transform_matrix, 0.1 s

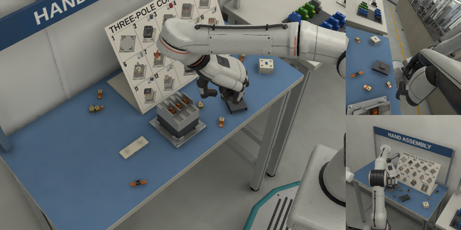R 482 29 139, 1 -1 -100, -83 -55 0, 10, tips 24 44 155, 25 88 156, 9 62 106, -14 57 94, -30 56 85. Base. Camera 230 835 1115, 28 -55 -79, -89 -45 0
matrix: 0.552 -0.834 0.013 0.482 -0.834 -0.552 -0.012 0.029 0.017 -0.004 -1.000 0.139; gripper: 0.010; thumb: 0.024 0.044 0.155; index: 0.025 0.088 0.156; middle: 0.009 0.062 0.106; ring: -0.014 0.057 0.094; little: -0.030 0.056 0.085
base: 0.000 0.000 0.000

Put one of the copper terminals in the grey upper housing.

matrix: 0.325 -0.946 0.005 0.476 -0.946 -0.325 -0.007 0.025 0.008 -0.003 -1.000 0.117; index: 0.024 0.089 0.157
